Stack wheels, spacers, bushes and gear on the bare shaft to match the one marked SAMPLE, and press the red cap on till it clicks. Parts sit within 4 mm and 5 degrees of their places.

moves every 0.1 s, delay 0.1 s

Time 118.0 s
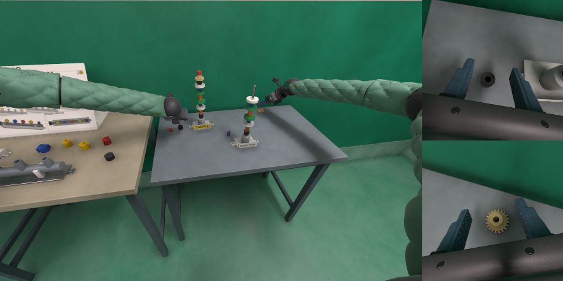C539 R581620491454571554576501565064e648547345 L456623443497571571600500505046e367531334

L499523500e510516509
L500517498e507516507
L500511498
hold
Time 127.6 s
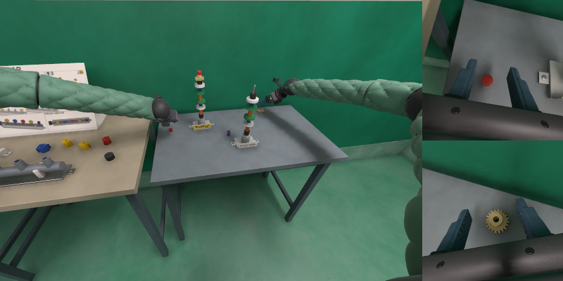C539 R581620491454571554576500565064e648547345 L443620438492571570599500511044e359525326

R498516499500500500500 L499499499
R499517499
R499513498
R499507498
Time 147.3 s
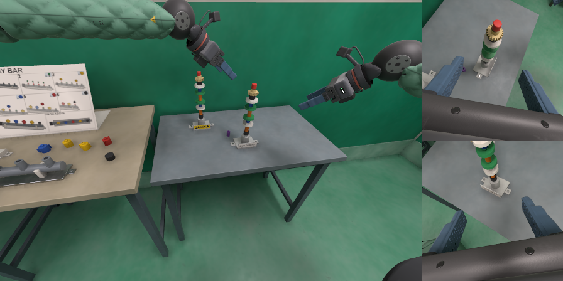C539 R580563381445571545563500578080e692560268 L514544399565571528540500408080e366501324

hold
hold
hold
hold
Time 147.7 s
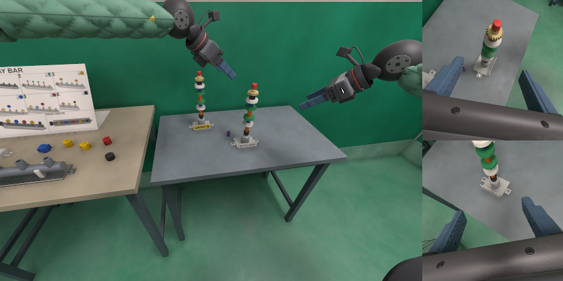C539 R580563381445571545563500578080e692560268 L514544399565571528539500408080e366501324

hold
hold
hold
hold
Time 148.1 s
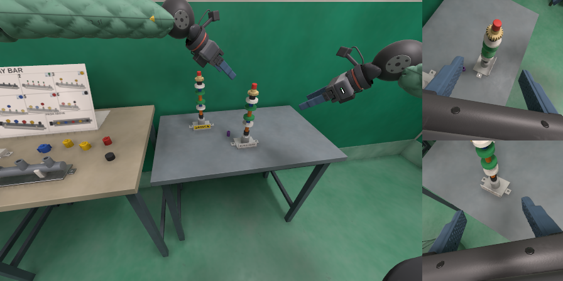C539 R580563381445571545563500578080e692560268 L514544399565571528539500408080e366501324

done
